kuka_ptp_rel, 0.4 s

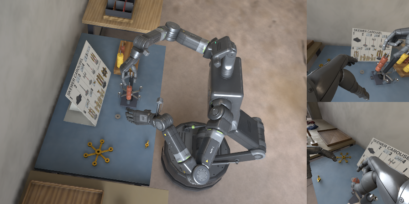R joints 104 20 -73 80 95 -63 40, 560 70 265, -26 43 -87, 86 52 0, 23, tips 15 20 124, 15 73 126, 6 44 67, -10 41 60, -22 40 54. L joints 49 68 -20 125 76 -63 71, 484 220 216, 12 -69 -72, -99 -17 0, 96, tips 15 12 123, 21 -106 124, 4 -106 125, -13 -107 122, -28 -104 102. Torso joints 184. Base. Camera 463 1163 1626, -3 -58 -81, -99 -11 11

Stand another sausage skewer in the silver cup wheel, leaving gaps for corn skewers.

R: PTP_REL {A1 1.16, A2 8.05, A3 0.57, A4 5.20, A5 0.60, A6 -0.61, A7 3.18}
R: GRIP(25.2)
R: SET_thumb({thumb_x -0.1, thumb_y -1.0, thumb_z 1.0})
R: SET_index({index_x 0.0, index_y 1.6, index_z 0.0})
R: SET_middle({middle_x 0.0, middle_y -0.1, middle_z 5.2})
R: SET_ring({ring_x 0.1, ring_y 0.1, ring_z 0.9})
R: SET_little({little_x -0.7, little_y 0.2, little_z 1.0})
L: PTP_REL {A1 -0.05, A2 -0.09, A3 -0.10, A4 -0.04, A5 -0.13, A6 0.02, A7 0.00}
